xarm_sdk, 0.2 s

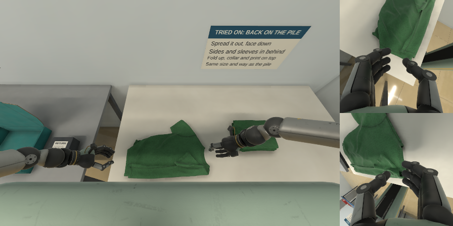R 349 -238 125, 2 45 -89, -9 -89 -45, 25, tips 0 -23 145, 23 21 147, 0 20 147, -23 21 147. L 309 307 127, 18 -64 -75, -92 -38 10, 27, tips 0 23 145, 23 -21 147, 0 -21 147, -23 -21 147. Base. Head 0 57. Camera 123 0 846, 54 0 -84, 0 -100 0
right.set_servo_cartesian([349.3, -238.4, 124.8, -153.0, 1.5, -4.8])
right.set_gripper_position(171)
right.move_thumb(0.0, -22.6, 145.0)
right.move_index(23.0, 20.6, 146.6)
right.move_middle(0.0, 20.4, 146.6)
right.move_ring(-23.0, 20.7, 146.5)
left.set_servo_cartesian([308.7, 307.1, 126.5, 172.1, -41.2, -62.2])
left.set_gripper_position(179)
left.move_thumb(0.0, 23.1, 145.2)
left.move_index(23.0, -20.8, 146.9)
left.move_middle(0.0, -21.2, 146.6)
left.move_ring(-23.0, -20.8, 146.9)
base.move(0.0, 0.0, 0.0)
head.move(0.0, 57.3)

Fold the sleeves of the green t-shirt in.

right.set_servo_cartesian([364.8, -234.7, 129.8, -155.7, 0.8, -4.4])
right.move_thumb(0.0, -22.8, 144.8)
right.move_index(23.0, 21.1, 147.0)
right.move_middle(0.0, 20.8, 146.7)
right.move_ring(-23.0, 21.1, 147.0)
left.set_servo_cartesian([319.1, 305.4, 132.3, 175.9, -38.1, -71.4])
left.set_gripper_position(177)
left.move_thumb(0.0, 22.8, 145.1)
left.move_index(23.0, -21.5, 147.0)
left.move_middle(0.0, -21.1, 146.8)
left.move_ring(-23.0, -21.4, 147.0)
